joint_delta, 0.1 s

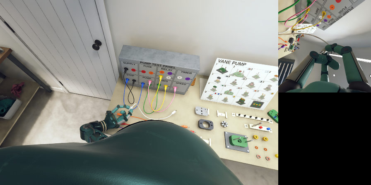R joints -76 8 67 -56 -105 116, 345 160 1020, 74 -63 23, -18 15 97, 20, tips 0 29 106, 9 5 147, -14 8 151. Torso joints 836. Base. Head 18 61. Camera 92 21 1713, 47 15 -87, 32 -95 0

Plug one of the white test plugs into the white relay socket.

R507554454569512523485t500500500i483490488m519490488 B500500500 E499500
